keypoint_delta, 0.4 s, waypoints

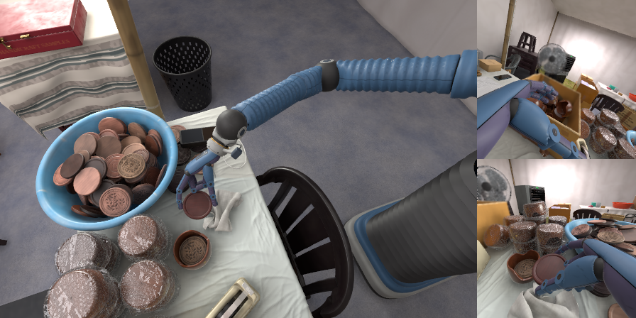R -129 691 254, 3 73 -68, -98 -9 -15, 44, tips 20 11 148, 24 108 143, 6 31 68, -9 28 62. L 152 445 -151, -83 39 41, 47 6 88, 116, tips 15 27 139, 23 -111 142, 6 -111 142, -11 -111 137. Camera 785, -4 87 49, 100 4 0

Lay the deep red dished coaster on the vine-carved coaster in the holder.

R463474410515536576561537540t500504501i501496501m500500500r500500500 L499501499501500501500500501
